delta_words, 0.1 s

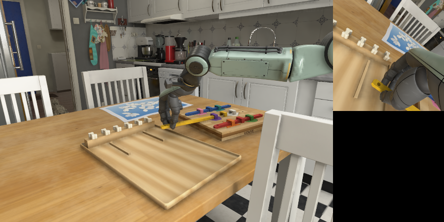R 9 267 759, -2 100 5, -51 -5 86, 10, tips 20 42 149, 30 71 150, 8 71 150, -14 52 67. Camera 321, -1 28 96, 100 2 0

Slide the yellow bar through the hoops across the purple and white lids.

R right 1 away 1 tipaway 0 close 10t503525491i498487495m500488494r500500500
